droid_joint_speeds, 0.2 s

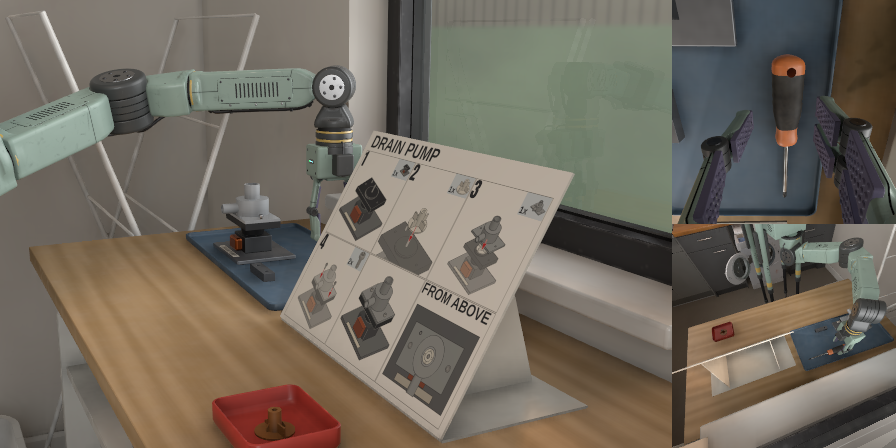R joints -25 107 94 69 73 93 -122, 838 -112 70, 0 0 -100, 98 -21 0, 55. Torso joints 620. Base. Camera -21 -1272 403, 58 78 -22, 80 -60 0

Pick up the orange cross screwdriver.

[-0.01, -0.04, 0.02, 0.02, 0.02, -0.04, -0.01, 0.54, 0.000, 0.000, 0.000, 0.00]
